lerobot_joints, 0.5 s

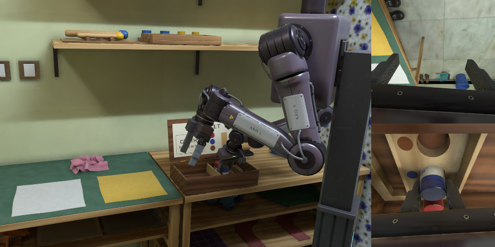R joints -9 21 -45 97 44 -65 38, 385 -172 49, 37 -23 -90, 53 85 0, 37. L joints -24 2 5 138 -56 -102 95, 334 243 253, 28 26 -92, -69 72 0, 110. Torso joints 916. Base. Camera -199 1181 662, 49 -83 -27, -86 -51 4
{"right_j1.pos": -8.8, "right_j2.pos": 20.8, "right_j3.pos": -44.6, "right_j4.pos": 96.7, "right_j5.pos": 43.8, "right_j6.pos": -64.6, "right_j7.pos": 38.5, "right_grip.pos": 34, "left_j1.pos": -24.3, "left_j2.pos": 2.2, "left_j3.pos": 5.1, "left_j4.pos": 138.5, "left_j5.pos": -56.2, "left_j6.pos": -102.4, "left_j7.pos": 94.7, "left_grip.pos": 100, "t1.pos": 915.6, "forward.pos": 0.0, "left.pos": 0.0, "turn_left.pos": 0.0}

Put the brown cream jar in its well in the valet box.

{"right_j1.pos": -8.8, "right_j2.pos": 20.8, "right_j3.pos": -44.6, "right_j4.pos": 96.6, "right_j5.pos": 43.9, "right_j6.pos": -64.6, "right_j7.pos": 38.5, "right_grip.pos": 44, "left_j1.pos": -24.3, "left_j2.pos": 2.2, "left_j3.pos": 5.1, "left_j4.pos": 138.5, "left_j5.pos": -56.2, "left_j6.pos": -102.4, "left_j7.pos": 94.7, "left_grip.pos": 100, "t1.pos": 915.6, "forward.pos": 0.0, "left.pos": 0.1, "turn_left.pos": 0.0}
